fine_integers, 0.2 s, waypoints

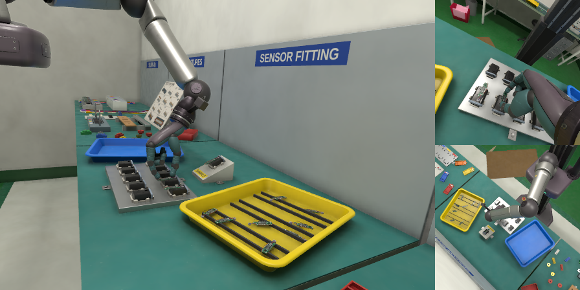R 413 -137 850, 6 -21 -97, -100 6 -7, 14, tips 15 27 124, 15 67 125, 6 44 74, -10 40 66, -22 40 58. Base. Camera 208 -797 1096, 46 86 -23, 89 -46 7
41262,-13736,84972,20668,-22046,3015,1365,1457,2684,12414,1501,6705,12511,622,4393,7429,-971,4036,6582,-2170,3982,5841,0,0,0

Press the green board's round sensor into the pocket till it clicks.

41296,-13714,85342,20670,-22041,3015,1936,1460,2245,12406,1463,7171,12507,580,4401,7352,-980,4015,6497,-2170,3885,5931,1,3,-2
